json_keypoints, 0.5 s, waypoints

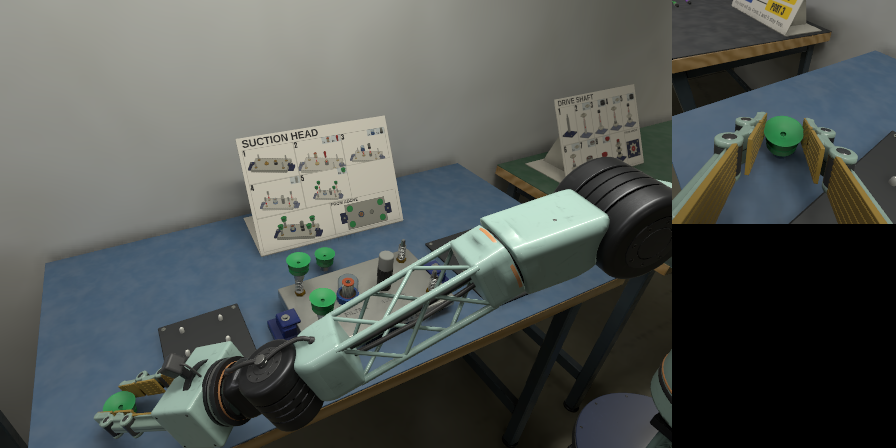R 1268 -438 52, 62 -60 -50, -70 -72 -1, 47. Base. Camera 1161 93 707, -39 -72 -57, -88 47 1
{"arm": {"points": [1193.3, -366.0, 112.4, 1291.4, -414.3, 52.7, 1244.7, -462.3, 52.3]}, "base": [0.0, 0.0, 0.000]}

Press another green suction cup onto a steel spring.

{"arm": {"points": [1129.6, -374.0, 173.6, 1222.2, -428.7, 114.1, 1184.2, -466.5, 113.9]}, "base": [0.1, 0.0, 0.000]}
